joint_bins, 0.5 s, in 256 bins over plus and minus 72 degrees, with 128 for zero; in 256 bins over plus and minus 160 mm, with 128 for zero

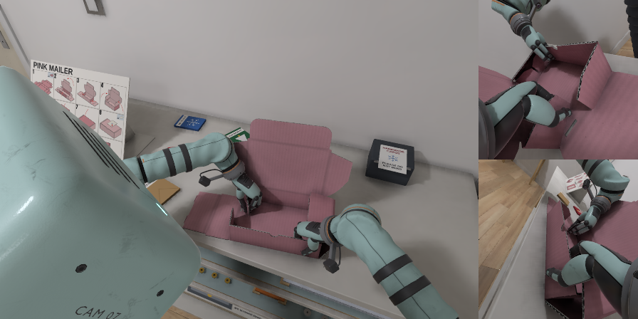R joints 41 50 -36 108 91 -75 3, 476 -145 25, 0 0 -100, 42 91 0, 0, tips 20 35 103, 16 45 104, 4 43 101. L joints 68 29 -53 65 116 -80 -36, 554 29 15, 0 0 -100, 8 100 0, 0, tips 22 -34 103, 17 -41 105, 5 -34 100. Torso joints 213. Base. Camera 41 -171 691, 68 30 -67, 38 -92 -3

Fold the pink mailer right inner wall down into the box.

125 128 126 139 114 128 149 1 131 118 135 128 136 133 128 128 128 128 128 128 128 128 128 128 0 128 128 128 128 128 128 128 128 128 128 128 128 128
